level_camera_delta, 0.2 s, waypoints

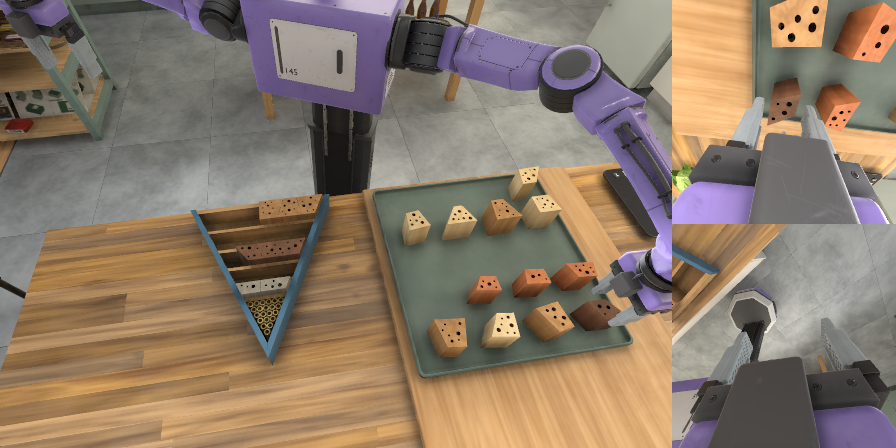R -523 436 674, 0 100 0, -96 0 30, 94. L 510 667 269, 0 100 0, -11 0 99, 52. Base. Camera 787, 0 83 56, 100 0 0

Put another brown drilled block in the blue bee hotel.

R500500500 L500517500
